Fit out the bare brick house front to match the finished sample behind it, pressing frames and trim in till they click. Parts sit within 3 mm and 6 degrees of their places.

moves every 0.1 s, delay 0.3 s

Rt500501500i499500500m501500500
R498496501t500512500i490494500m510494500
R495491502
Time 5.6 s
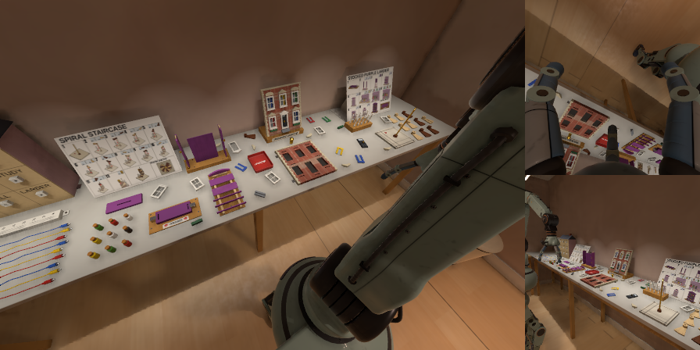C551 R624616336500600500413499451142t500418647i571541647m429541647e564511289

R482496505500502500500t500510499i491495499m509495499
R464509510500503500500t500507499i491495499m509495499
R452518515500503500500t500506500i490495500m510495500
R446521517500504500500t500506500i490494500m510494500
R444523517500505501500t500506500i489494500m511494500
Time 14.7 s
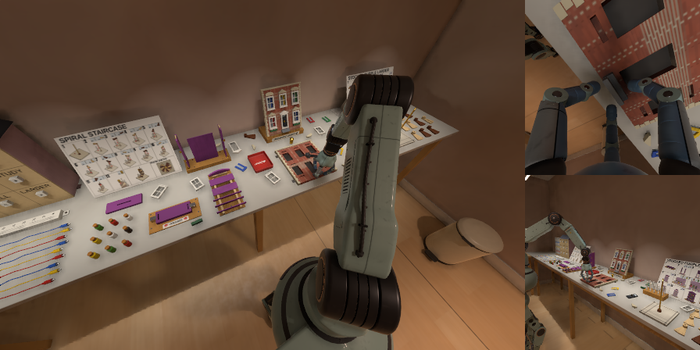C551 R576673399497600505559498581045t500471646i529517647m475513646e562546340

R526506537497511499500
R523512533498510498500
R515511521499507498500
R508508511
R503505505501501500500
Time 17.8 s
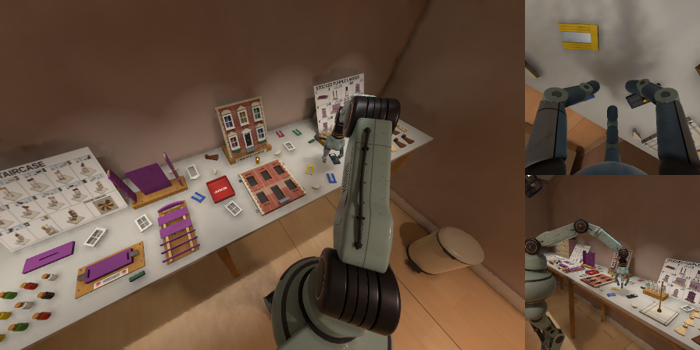C551 R591668419499600500575501566045t500470646i526515647m474515647e568562347

B507481496
B505484497
B503488498
B502492499
hold
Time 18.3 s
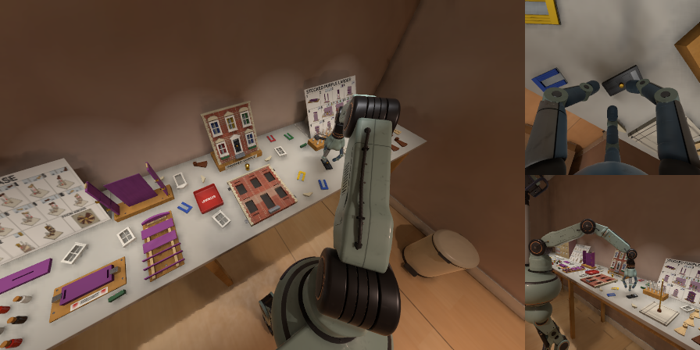C551 R590668419499600500575501566045t500470646i526515647m474515647e568562347

hold
hold
hold
hold
R500508501t500501501i498499500m503499500
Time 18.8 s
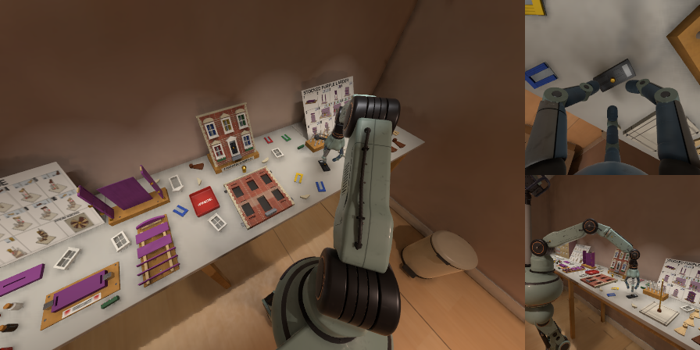C551 R590668419499600500575501566045t500470646i526515647m474515647e568562347

R499517501t500504501i496498500m505497500
R499524501i496498500
R499525501t500506500i496498500m505497500
R499520500t500506500i496497500m505497500
R500512500t500506500i496497500m505497500
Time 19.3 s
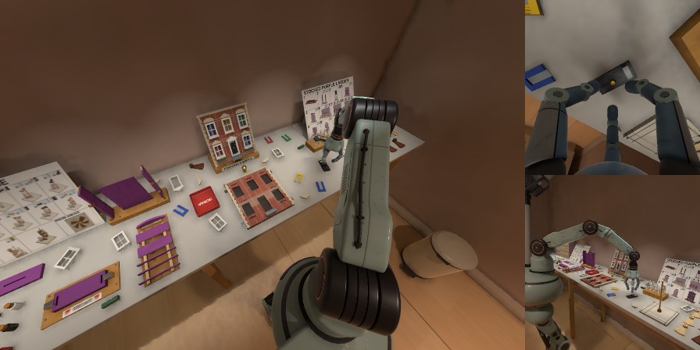C551 R590672419499600500575501566041t500471647i525514647m476514647e568564349

Rt500506500i496497500m505497500
R500501500t500506500i496498500m505497500
Rt500506500i495498500m505497500
Rt500506500i495498500m505497500
Rt500506500i495497500m505497500
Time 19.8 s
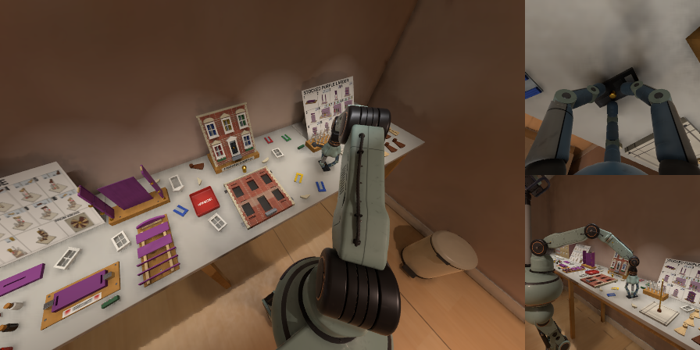C551 R590680420499600500575501566025t500480647i519511647m483510647e568570351

Rt500506500i495497500m505497500
Rt500506500i495497500m505497500
Rt500501499i495497499m501499499
Rt500504498i497498498m504498498
Rt500507496i493496496m508495495
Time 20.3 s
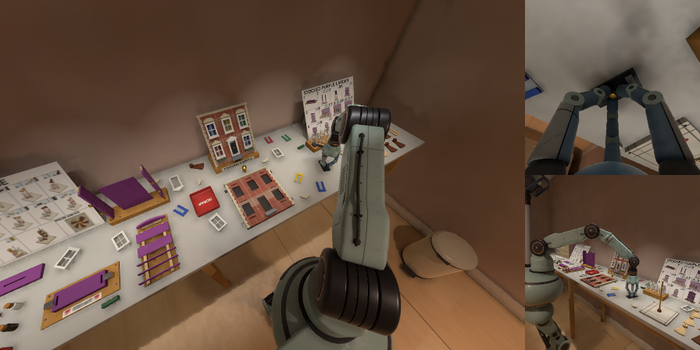C551 R590680420500600500575500566009t500489647i512507647m489506647e568569351

R500500500t500508496m509495495
R500492500i493496496
R498483499t500507497
R486475490500498499500m508495496
R471472479500497499500
R459478469500496500500
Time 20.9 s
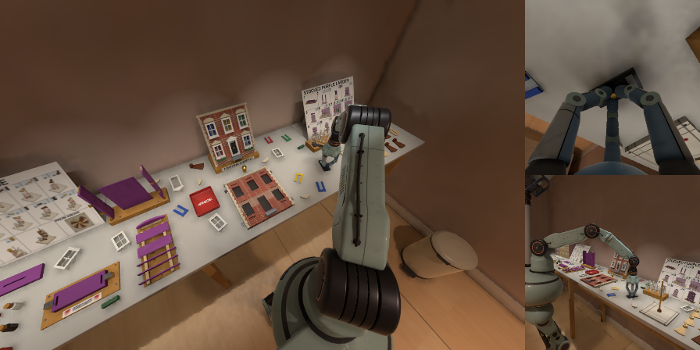C551 R590679419499600500575500566006t500491647i511506647m490506647e568569350

R452490464500495500500
R449497462500495500500
R449499462500495501500
R449500462500495501500
R449500463500495500500
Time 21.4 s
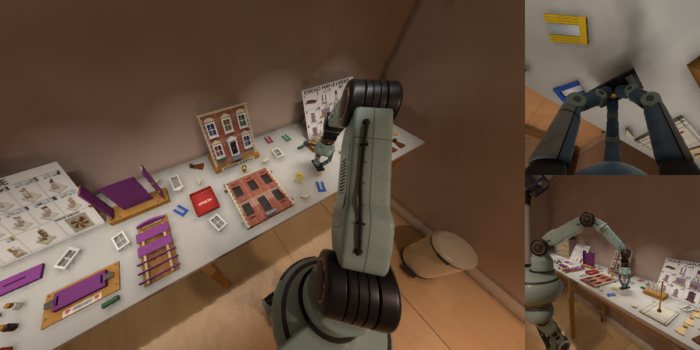C551 R573668407501600501571499571006t500491647i511506647m491506647e558548343

R449500463500495500500
R448500462500495500500t500504498i491496496m509497496
R448499462500494500500
R449499462500494501500
R449500462500495501500
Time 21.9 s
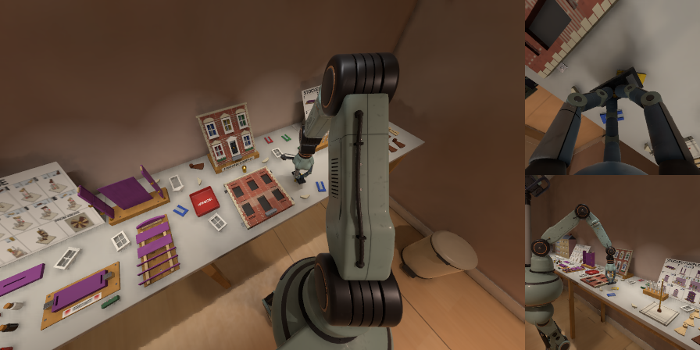C551 R545668386501600503563497577005t500492647i512506647m490504647e542535333

R449501462500495500500m509498496
R452502465500495500500
R458505469500496501500
R474511481500497501500
R490515493
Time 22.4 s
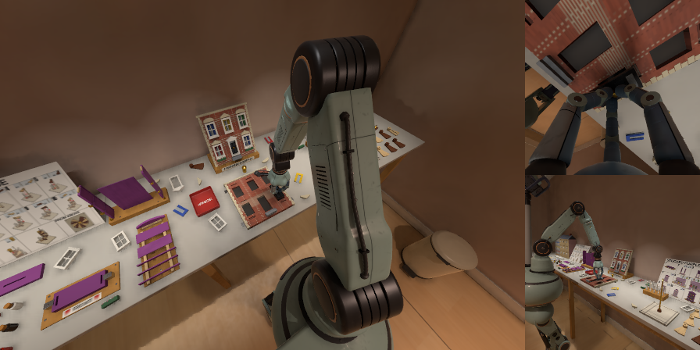C551 R516668365501600504555496583005t500492647i512506647m491505647e526528323

R498511499
Ri490497495m509498495
hold
hold
R501503499500503499500
